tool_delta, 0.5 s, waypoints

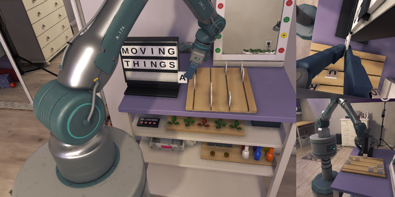R 114 550 901, -34 93 11, 27 -1 96, 3. Camera 638, -6 58 81, 99 11 0

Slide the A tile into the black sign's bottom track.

R512500505500500500497
